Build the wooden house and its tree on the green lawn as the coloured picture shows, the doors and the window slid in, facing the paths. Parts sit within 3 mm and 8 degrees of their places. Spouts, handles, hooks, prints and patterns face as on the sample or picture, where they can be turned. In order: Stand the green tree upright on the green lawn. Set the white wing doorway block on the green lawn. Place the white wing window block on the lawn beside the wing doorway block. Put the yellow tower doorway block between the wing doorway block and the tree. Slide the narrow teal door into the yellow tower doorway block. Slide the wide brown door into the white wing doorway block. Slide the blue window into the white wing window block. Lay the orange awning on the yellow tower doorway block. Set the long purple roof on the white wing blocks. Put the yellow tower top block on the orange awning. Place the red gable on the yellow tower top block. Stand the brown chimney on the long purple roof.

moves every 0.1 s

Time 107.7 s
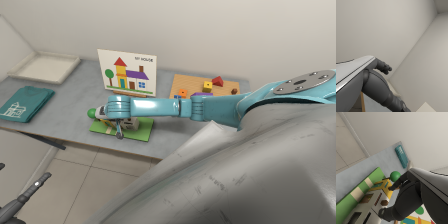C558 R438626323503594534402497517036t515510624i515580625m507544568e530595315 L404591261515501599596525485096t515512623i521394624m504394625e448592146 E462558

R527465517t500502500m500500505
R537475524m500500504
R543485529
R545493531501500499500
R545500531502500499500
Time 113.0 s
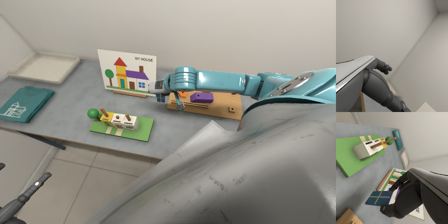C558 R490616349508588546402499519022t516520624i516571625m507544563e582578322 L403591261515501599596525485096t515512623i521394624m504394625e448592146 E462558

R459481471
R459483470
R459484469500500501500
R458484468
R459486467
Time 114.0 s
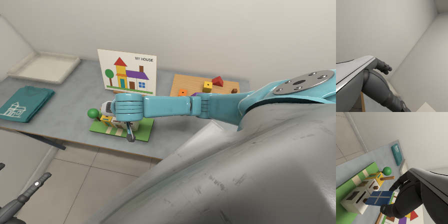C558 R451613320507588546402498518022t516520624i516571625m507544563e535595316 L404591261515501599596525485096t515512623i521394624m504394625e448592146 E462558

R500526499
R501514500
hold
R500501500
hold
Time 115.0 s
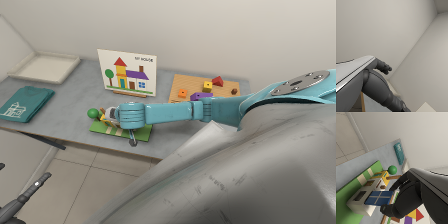C558 R451620320507588547402498518022t516520624i516571625m507544563e538597314 L404591261515501599596525485096t515512623i521394624m504394625e448592146 E462558

R500505500
R500505500
R500504500
hold
hold
hold
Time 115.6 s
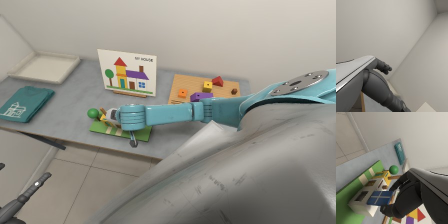C558 R451622320507588547402498518022t516520624i516571625m507544563e539598313 L404591261515501599596525485096t515512623i521394624m504394625e448592146 E462558

R500508500
R500516500
R500521500501500499500t503524494m500501499
R500521500
R499518500500499500500
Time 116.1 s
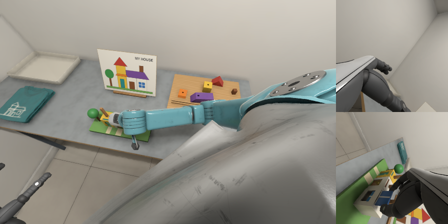C558 R451630320508588548402499518023t516520624i516571625m507545562e541599311 L404591261515501599596525485096t515512623i521394624m504394625e448592146 E462558

R500513500
R500507500
hold
hold
hold
Rt501513498i501489498
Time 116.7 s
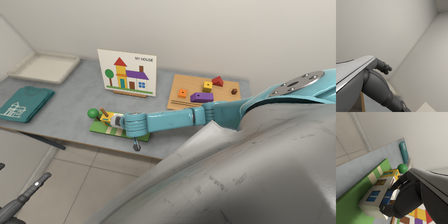C558 R451634320507588547402498518023t516520624i516571625m507545562e542600311 L404591261515501599596525485096t515512623i521394624m504394625e448592146 E462558

Rt501500500i500499500
Rt500499500i500501500
Rt500498500i500501500
Ri500502500
Rt500498500i500502500
Rt500498500i500502500
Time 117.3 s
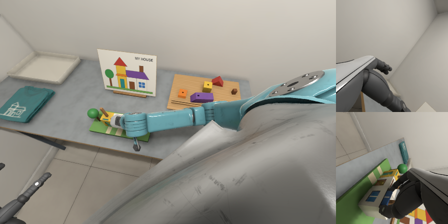C558 R451634320507588547402498518027t517517624i516574625m507545562e542600311 L404591261515501599596525485096t515512623i521394624m504394625e448592146 E462558

Rm500499502
Rt499500500i500502500m500499506
hold
Rm500500506
Ri499501500m500500506
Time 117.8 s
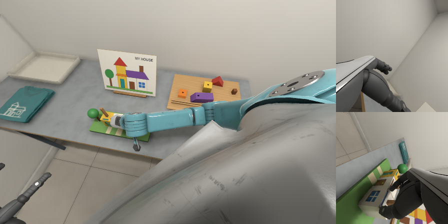C558 R451634320507588547402498518029t516516624i516576625m507544568e542600311 L404591261515501599596525485096t515512623i521394624m504394625e448592146 E462558

Rm500500505
R501493502t499495500i499506500m500500504
R503482506t499492500i500508500e499493510
R510480516
R522490530
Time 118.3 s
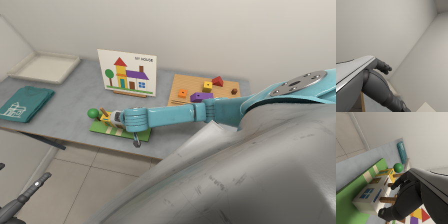C558 R452629322507588547402498517037t515511625i515583625m507544574e543597314 L404591261515500599596525485096t515512623i521394624m504394625e448592146 E462558

R532502538497501500500
R538509540494501501500i500501500
R539513538490501502500
R540515537488501502500
R541515537486502502500
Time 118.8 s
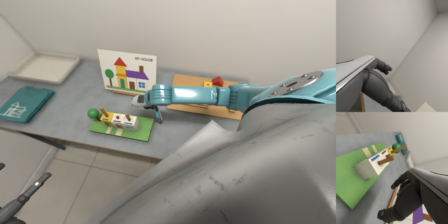C558 R472633343506593535402499519041t515508624i515585625m507544574e566588322 L404591261515501599596525485096t515512623i521394624m504394625e448592146 E462558

R541514537486502502500
R541514537486502502500
R541515536486502502500
R541514536486502503500
R542514536486502503500
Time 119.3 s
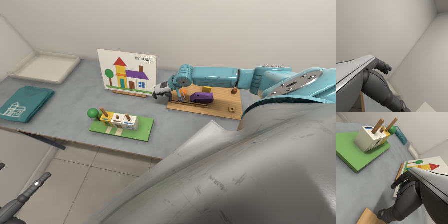C558 R494641361502599510403500523041t515508624i515585625m507544574e581573326 L404591261515501599596525485096t515512623i521394624m504394625e448592146 E462558

R542512537486502503500
R542512536486502503500
R540510534488501503500
R536509530490501503500
R530507524493501502500
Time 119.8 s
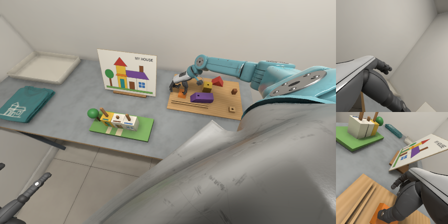C558 R516647379497599487403500526041t515508624i515585625m507544574e579572328 L404591261515501599596525485096t515512623i521394624m504394625e448592146 E462558

R523506518496500501500
R515504512
R507502505
hold
hold
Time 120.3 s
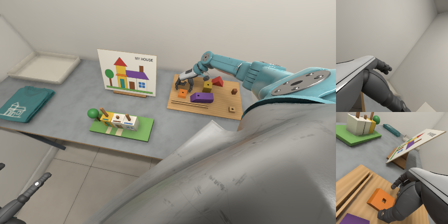C558 R523648384495599484403500526041t515508624i515585625m507544574e575573329 L404591261515501599596525485096t515512623i521394624m504394625e448592146 E462558

R499507500500501499500
R499513499
R499515499499501500500
R499512499
R499507499
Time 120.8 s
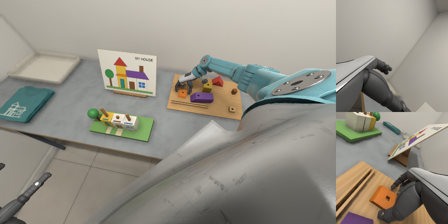C558 R522654384496598483404500527041t515508624i515585625m507544574e572576329 L404591261515501599596525485096t515512623i521394624m504394625e448592146 E462558

hold
hold
hold
R500501501
R500503500
R500505500
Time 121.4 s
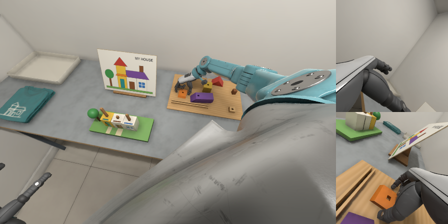C558 R522654384496598483404500527042t515508624i515585625m507544574e571577329 L404591261515501599596525485096t515512623i521394624m504394625e448592146 E462558

R500500500
hold
hold
hold
hold
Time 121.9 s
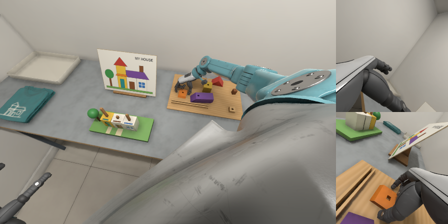C558 R522654384496598483404501527041t515508624i515585625m507544574e571577329 L404591261515501599596525485096t515512623i521394624m504394625e448592146 E462558

hold
Rt500503500i500497500
Rt500505500i500495500
hold
Rt500504500i500495500
Rt500503500i500495500
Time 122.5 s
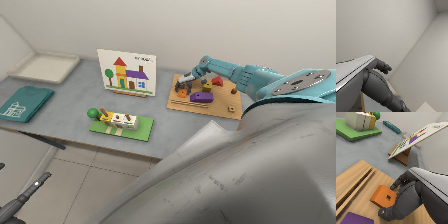C558 R522654384496598483404501527034t515512624i515580625m507544574e571577329 L404591261515501599596525485096t515512623i521394624m504394625e448592146 E462558

Rt500503500i500495500
Rt500504500i500495500
Rt500504500i500495500
Rt500504500
Rt501513498i501487497m500500497
Rt502522496i503478495
Rt502524495i503477494m500500497
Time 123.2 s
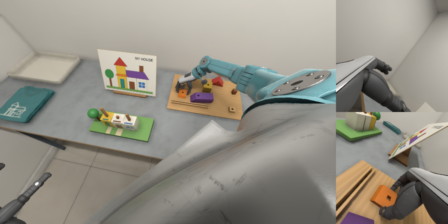C558 R522654384496598483404500527029t515515624i515574625m507544572e571577329 L404591261515501599596525485096t515512623i521394624m504394625e448592146 E462558

Rt502526495i503476494m500500497
Rm500500497
Rt502525495m500500497
Rm500500497
hold
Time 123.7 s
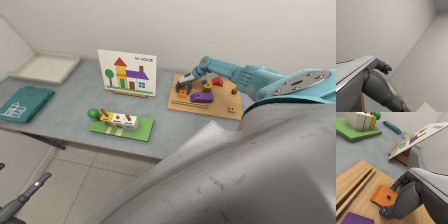C558 R522654384496598483404501527029t515515624i515574625m507544567e571577329 L404591261515501599596525485096t515512623i521394624m504394625e448592146 E462558

R500497500m500500497
R500485500
R500470500500502500500m500500497
R498458498500506500500
R493453495500511500500
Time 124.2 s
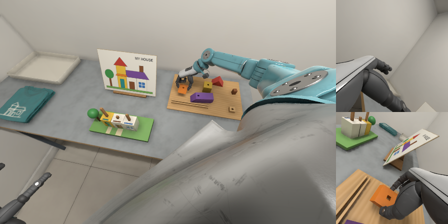C558 R522641383495599484406501533029t515515624i515574625m507544563e580571329 L404591261515501599596525485096t515512623i521394624m504394625e448592146 E462558

R480458488500515500500m500501499
R467468480500519500500
R458478474499520501500
R454485473499520501500
R452489474499521501500
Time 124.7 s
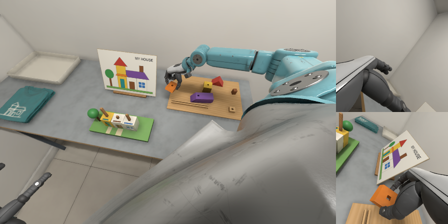C558 R502627372491599486422501562029t515515624i515574625m507545563e587562328 L404591261515501599596525485096t515512623i521394624m504394625e448592146 E462558

R451491476500521501500
R451491479500521501500
R451491481500521501500
R451491482500521500500
R450492483500521500500e446528501
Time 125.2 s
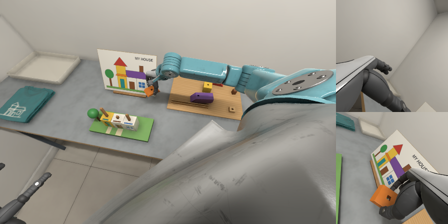C558 R476622361485598490451501587029t515515624i515574625m507545563e570577329 L404591261515501599596525485096t515512623i521394624m504394625e448592146 E462558

R449492483501521500500e440524499
R449492483501521500500e435520495
R449493483500521500500e433514491
R450493482500521500500e432508488
R451492480500520500500e432502484
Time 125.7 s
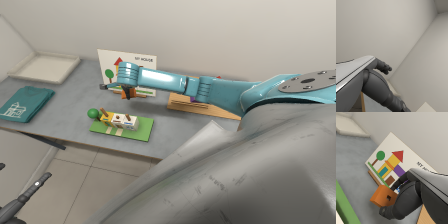C558 R449619352483598497488501599029t515515624i515574625m507545563e536586326 L404591261515501599596525485096t515512623i521394624m504394625e448592146 E462558

R451492478500520500500e433497480
R453491474500519500500e435492476
R458490469501518500500e441489473
R468490466501513500500e455487477
R478492467500508500500e470486485
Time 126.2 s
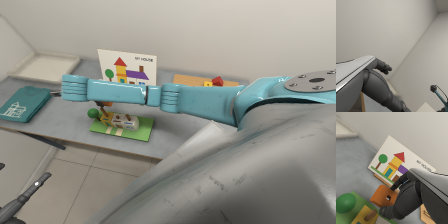C558 R429614339483599502517500599029t515515624i515574625m507545563e505581314 L404591261515500599596525485096t515512623i521394624m504394625e449592146 E462558

R487497474e483489494
R492501482e490492499
R497503491
R499501497
R500500500
hold
